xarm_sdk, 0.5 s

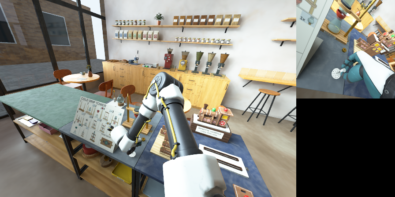R 395 -454 833, 0 -1 -100, -3 -100 1, 9, tips 15 33 125, 24 58 125, 7 56 126, -10 40 66, -22 40 60. Base. Head -57 23. Camera 84 -83 1416, 46 -77 -43, -84 -54 7
arm.set_servo_cartesian([394.6, -454.2, 833.4, 179.5, 0.3, -1.8])
arm.set_gripper_position(81)
arm.move_thumb(15.0, 33.3, 124.8)
arm.move_index(23.7, 58.5, 125.4)
arm.move_middle(6.7, 56.3, 125.8)
arm.move_ring(-10.1, 40.4, 65.9)
arm.move_little(-21.8, 39.5, 59.5)
base.move(0.0, 0.0, 0.0)
head.move(-57.3, 22.8)

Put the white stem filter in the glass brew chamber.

arm.set_servo_cartesian([394.7, -453.7, 843.6, 179.5, 0.3, -1.5])
arm.set_gripper_position(0)
arm.move_thumb(15.3, 40.0, 122.6)
arm.move_index(23.1, 53.5, 124.3)
arm.move_middle(6.1, 53.1, 124.0)
arm.move_ring(-9.5, 40.0, 65.3)
arm.move_little(-21.3, 39.7, 58.7)
head.move(-57.2, 22.8)
